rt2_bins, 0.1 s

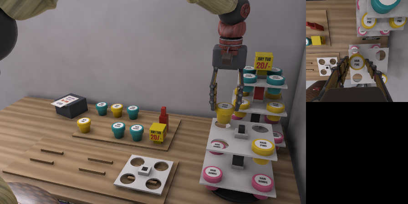R 631 -348 253, 0 0 -100, 16 -99 0, 56. Base. Camera -122 -487 618, 80 42 -43, 45 -89 -4

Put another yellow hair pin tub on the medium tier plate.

0 128 128 128 128 128 128 153 128 128 128
